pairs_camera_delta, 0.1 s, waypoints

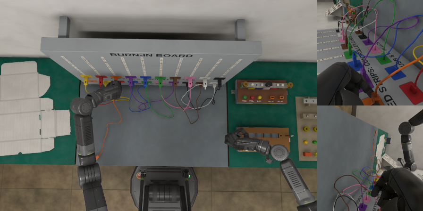R 347 122 1108, -34 -66 67, -91 41 -6, 16, tips 17 25 106, 17 69 108, 7 44 74, -10 40 66, -21 39 60. L -207 -107 1110, 3 -69 72, -99 -13 -8, 3, tips 17 -35 124, 16 -61 125, 7 -45 62, -10 -43 56, -22 -42 51. Base. Camera 1275, 1 -13 -99

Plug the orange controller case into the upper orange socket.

R: position x=+0 y=-1 z=+1 rotation rx=-0.1 ry=+0.0 rz=+0.0 grip=+1 thumb thumb_x=+0 thumb_y=+0 thumb_z=+0 middle middle_x=+0 middle_y=+0 middle_z=+0 ring ring_x=+0 ring_y=+0 ring_z=+0 little little_x=+1 little_y=+0 little_z=+1 | L: position x=-1 y=-8 z=+1 rotation rx=+1.3 ry=-0.3 rz=-0.3 grip=-3 thumb thumb_x=+2 thumb_y=-31 thumb_z=-15 index index_x=+5 index_y=+32 index_z=-16 middle middle_x=+0 middle_y=+0 middle_z=+0 ring ring_x=+0 ring_y=+0 ring_z=+0 little little_x=+1 little_y=+0 little_z=+1 | base forward=+0 left=+0 turn_left=+0.0
